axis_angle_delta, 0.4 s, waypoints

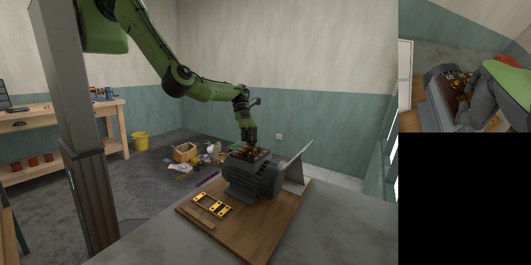R 335 -542 190, -1 -10 -99, -71 -70 8, 9, tips 17 30 106, 18 63 108, 7 45 63, -11 43 56. Base. Camera -272 -861 469, 68 66 -32, 70 -72 -1

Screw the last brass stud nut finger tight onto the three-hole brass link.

position: -0.1 -0.2 0.1; rotation: 0.01 0.08 1.00 51.8; gripper: 0.9; thumb: 0.0 -0.1 0.0; index: -0.1 0.1 -0.1; middle: 0.0 -0.1 1.1; ring: 0.0 -0.2 1.0
base: 0.0 0.0 0.0
